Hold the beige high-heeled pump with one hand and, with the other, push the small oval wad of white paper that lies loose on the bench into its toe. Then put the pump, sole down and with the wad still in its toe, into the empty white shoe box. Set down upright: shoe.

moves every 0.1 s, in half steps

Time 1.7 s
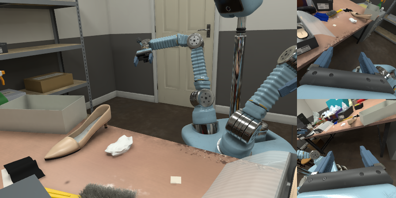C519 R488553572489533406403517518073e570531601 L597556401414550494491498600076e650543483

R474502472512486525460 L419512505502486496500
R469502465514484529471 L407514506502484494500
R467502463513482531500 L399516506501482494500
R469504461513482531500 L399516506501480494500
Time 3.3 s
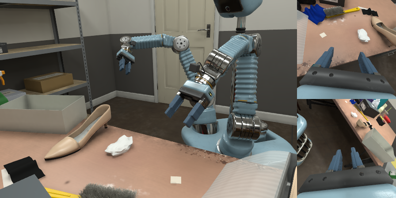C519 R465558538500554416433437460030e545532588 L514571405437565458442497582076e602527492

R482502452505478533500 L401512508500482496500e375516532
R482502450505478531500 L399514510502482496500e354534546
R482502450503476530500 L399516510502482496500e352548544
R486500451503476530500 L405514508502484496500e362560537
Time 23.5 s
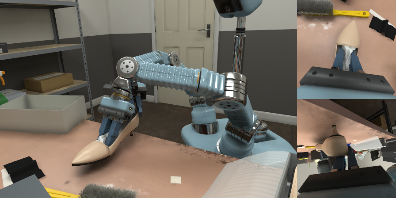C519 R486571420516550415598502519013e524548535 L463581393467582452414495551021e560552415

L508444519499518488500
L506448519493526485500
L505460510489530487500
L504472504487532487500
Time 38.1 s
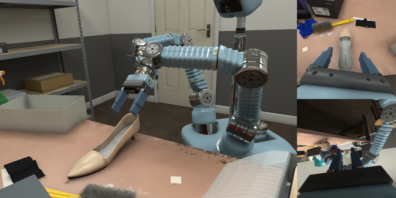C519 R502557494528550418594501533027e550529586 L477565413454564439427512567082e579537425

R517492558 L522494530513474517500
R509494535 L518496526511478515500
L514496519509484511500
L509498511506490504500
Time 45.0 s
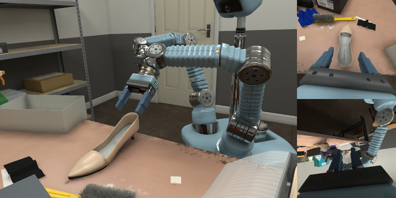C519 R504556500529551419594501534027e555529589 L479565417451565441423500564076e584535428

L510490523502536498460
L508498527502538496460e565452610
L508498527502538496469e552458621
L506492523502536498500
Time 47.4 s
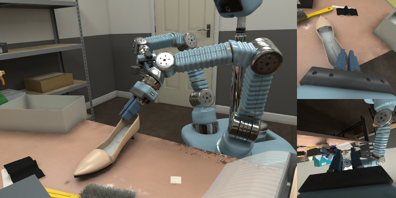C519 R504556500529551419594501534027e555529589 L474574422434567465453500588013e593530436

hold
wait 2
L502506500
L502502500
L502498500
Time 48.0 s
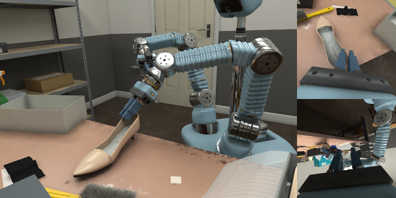C519 R504556500529551419594501534027e555529589 L475574422435567465453500588013e593530436

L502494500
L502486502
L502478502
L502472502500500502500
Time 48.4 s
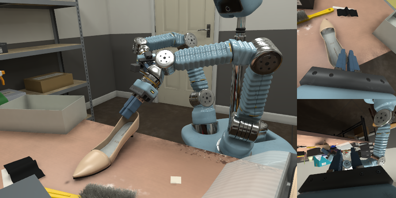C519 R504556500529551419594501534027e555529589 L475572422435567465453500588011e593530437

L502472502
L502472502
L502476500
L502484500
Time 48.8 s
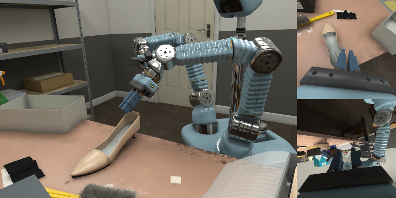C519 R504556500529551419594501534027e555529589 L475567422434567465453500588008e593529438

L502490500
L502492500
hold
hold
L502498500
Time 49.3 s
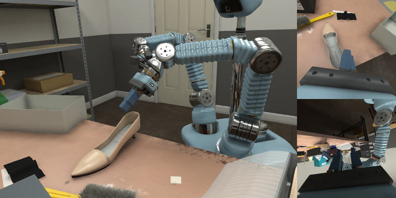C519 R504556500529551419594501534027e555529589 L474566422434567465453500588000e593530437

R494498498500502500500 L502496498500498500500
R481498490498504500500 L502496496500494500500
R458500480498508500500 L503498492500486500500
R432502470498514500500 L503500488500478500500
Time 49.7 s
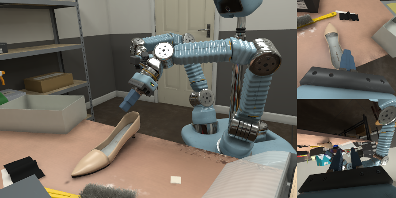C519 R497557497526550417595501530027e552529588 L475566421437567461447500585000e592530435

R415502463496518500500 L505500484500472500500
R405502460494518501500 L505498484500470500500
R401502458494520501500 L506500482502468498500
R399502455494520499500 L506502482502468498500
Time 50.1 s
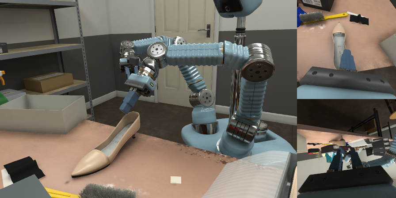C519 R478558488515547413598501517027e539533581 L475567417447568449430499572000e585534430

R399502455494522499500 L507500483500470498500
R397504457494522501500 L507498485500470500500
R401502460494522501500 L505498488500476500500
R399502459494522501500 L505498492500482500500
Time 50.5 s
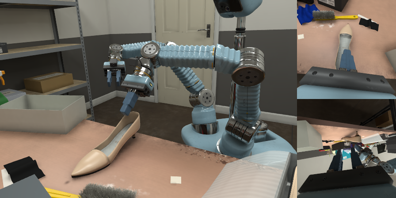C519 R457559479502544410600501503027e526539572 L476567414458569440418500557000e578536427

R399502457494522499500 L504498496495498492500
R399502457494520499500 L502498498484522477500
R403502460494520501500 L502498498473544460500
R405500462496520502500 L502496500465560445500
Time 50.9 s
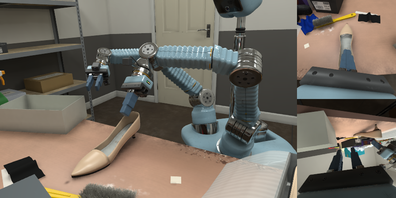C519 R436560470490541409599501490027e514549560 L477567414461569439433524570000e576537427

R420498467496518502500 L502496500459568438500e493508491
R442500477496514502500 L502498502457572436500
R467498487 L502498502457574436500
R486496495498504500500 L502494502457574436500
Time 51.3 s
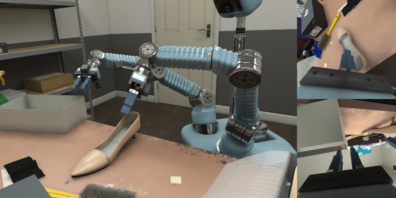C519 R425561465483540410598501482027e506561548 L476567414460569439495565576000e576538426

L502496500457572436500
L502496502457572436500e491508489
L502498502457572434500
L502498500457572434500
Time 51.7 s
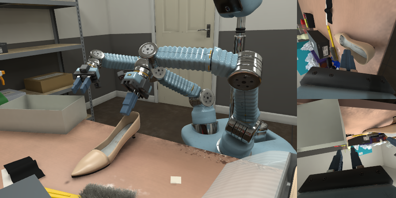C519 R425560465483540410598501481027e505562548 L477567414461569439553571546000e575539425

L502496502457574434500
L502496502457572436500
L502496500457572436500
L502498500457572436500
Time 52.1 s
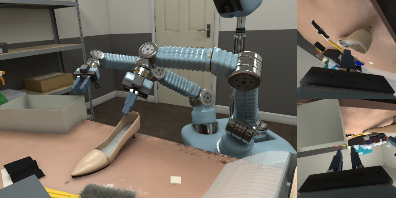C519 R425560465483540410598501481027e505562548 L477567414461569439590542489000e575539424

L502496502461568440500e493508491
L502496502468556451500
L502496500479536466500
L502496500489516485500
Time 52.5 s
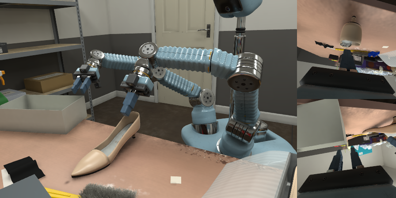C519 R425560465483540410598501481027e505562548 L477567414461569439584500446000e574540423

hold
L502498502500500500500
hold
R502500500 L500496502500500500540
R502506498 L502496500500500500540
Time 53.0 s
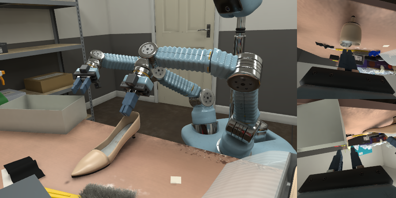C519 R425561465483540410598501481027e505562548 L476567414461569439584500446010e574540423

R502514496 L502496500500500500540
R502520494 L502496500500500500540
R501524494 L502496502500500502540
R501524494 L502498502500500502536
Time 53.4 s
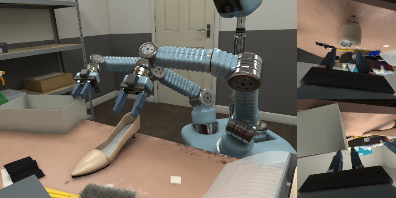C519 R425566463483540410598501481027e506561549 L477567414460569439584500446068e574540423

R501518494 L502496502500500500500
R502512496
R502506498
hold
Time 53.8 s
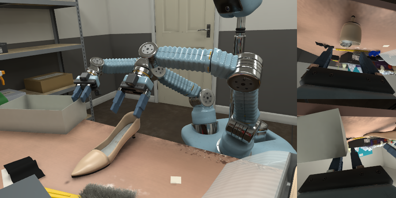C519 R424569462483539410598501481027e505561550 L477567414461569439584500446082e574540423

hold
R502498502500500500473
hold
hold
hold
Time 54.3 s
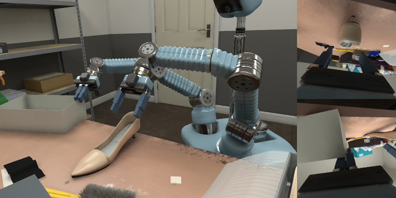C519 R424569462483539410598501481007e505561550 L477567414461569439584500446082e574540423

R502496502
hold
hold
R506496501
R510496501 L502498500
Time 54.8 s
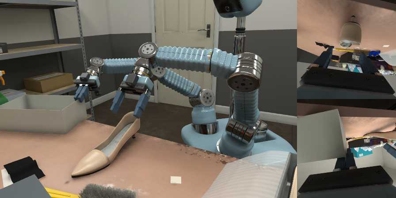C519 R425569462483540410598501481007e506561550 L477567414461569439584500446082e574540423

R514496499 L500504498
R518496500 L498512496
R522496500 L495522492
R526496498 L491532485
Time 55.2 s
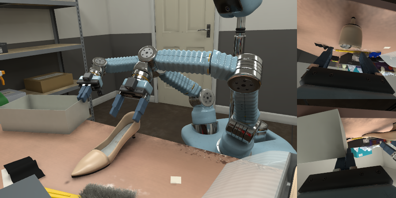C519 R428569462482539410598501481007e508557552 L476571412461569439584500446082e574540422

R530496499 L489538483
R530496499 L489538483
R526496500 L491530483
R522496500 L491524485
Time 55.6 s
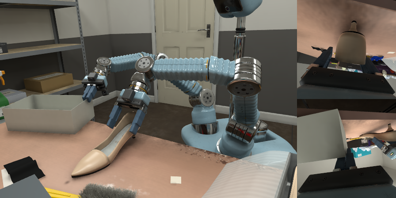C519 R434569461482539410598501481007e512552556 L473579408461569439584500446082e573543420

R516496499 L493514489
R510496499 L497506494
R506498501 L500500498
hold
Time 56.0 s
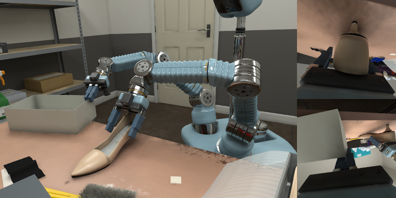C519 R435569461482539410598501481007e513550557 L472581407461569439584500446082e572544419

hold
R502496502500500500517 L502496502500500500460
L500496500500500500460
L500496500500500500460
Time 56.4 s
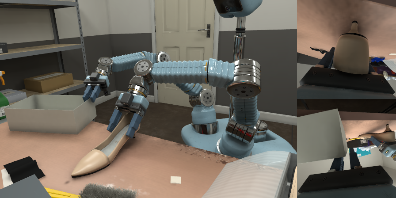C519 R435569461483539410598501481024e513550557 L472581407461569439584500446060e572544419

L502498502500500500460
L502498502500500500490
L502498502500500500490
R502496502 L502498502500500500490
R502492504 L502496502
R503484508 L502494502
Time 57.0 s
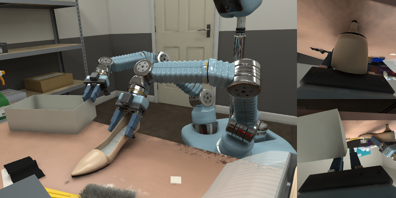C519 R435568461483539410598501481024e513550557 L472581407461569439584500446056e572544419

R505474514 L502490502
R506466523e512488503 L502486502
R511460537 L502480502
R518460548 L502476502498500502500
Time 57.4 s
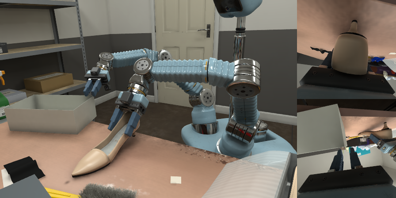C519 R437563465482539410598501481024e516547559 L472580407461570440584500446056e572543419

R531468563 L502474502
R542480572 L502472502
R554492579 L502474502
R561502583 L502478502e494506498
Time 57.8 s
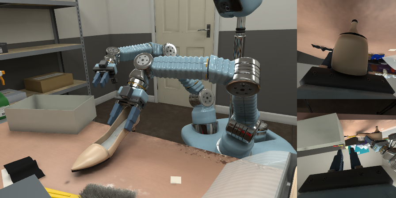C519 R444559480482539410598501481024e525539571 L472575407461569439584500446056e572543420

R565506586 L502484502498500502500
R563506586 L502488500
R561504581
R558506575
